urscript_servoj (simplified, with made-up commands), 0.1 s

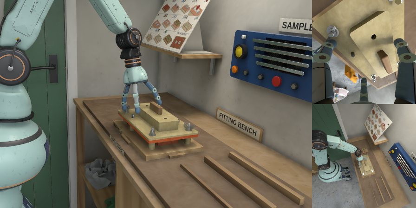R joints 0 13 123 -25 31 79, 413 -54 131, 13 -22 -97, 51 -82 26, 142, tips 0 -77 148, 71 41 147, -71 41 147. Torso joints 291. Base. Camera -24 -1071 475, 42 86 -29, 90 -43 6
servoj([-0.0032, 0.2254, 2.1541, -0.4329, 0.5481, 1.3772])
rq_move(0)
set_thumb([0.000, -0.077, 0.148])
set_index([0.071, 0.041, 0.147])
set_middle([-0.071, 0.041, 0.147])
set_torso([0.291])
set_base([0.000, 0.000, 0.0000])

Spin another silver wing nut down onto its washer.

servoj([-0.0519, 0.2282, 2.1532, -0.4459, 0.5638, 1.4293])
set_thumb([0.000, -0.081, 0.146])
set_base([0.000, 0.000, 0.0004])
